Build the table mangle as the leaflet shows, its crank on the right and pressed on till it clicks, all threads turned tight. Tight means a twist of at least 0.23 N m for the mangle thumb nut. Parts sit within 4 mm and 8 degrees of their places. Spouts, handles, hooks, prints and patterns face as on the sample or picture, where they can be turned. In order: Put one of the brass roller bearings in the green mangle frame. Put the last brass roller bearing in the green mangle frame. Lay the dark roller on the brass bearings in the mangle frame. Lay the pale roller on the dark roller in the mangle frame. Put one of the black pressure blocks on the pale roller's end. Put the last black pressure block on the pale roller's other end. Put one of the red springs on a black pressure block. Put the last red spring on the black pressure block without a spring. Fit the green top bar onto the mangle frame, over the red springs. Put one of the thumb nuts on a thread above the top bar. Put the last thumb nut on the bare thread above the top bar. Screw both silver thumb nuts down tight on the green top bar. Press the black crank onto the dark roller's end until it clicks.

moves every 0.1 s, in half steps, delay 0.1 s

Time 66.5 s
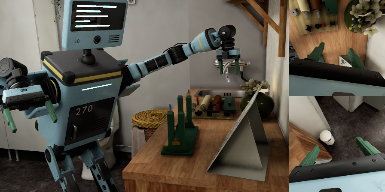C512 R418562455546571446424500435110e324555499 L611559631505600504579499439072e547533666

L524506522495492502500
L510502508
L504500501500500500500
hold
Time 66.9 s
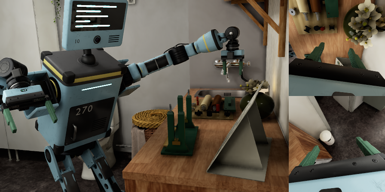C512 R418562455546571446424500435110e324555499 L616561638501600499584499446072e547533661

hold
B500501501
B498505511
B495511527
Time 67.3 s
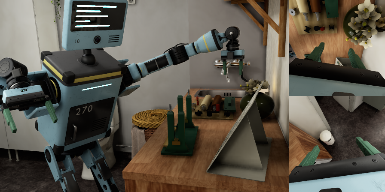C512 R418562455546571446424500435110e324555499 L617561638501600500584499446072e547533661

B492519545
B489524556
B488525559
B490523554
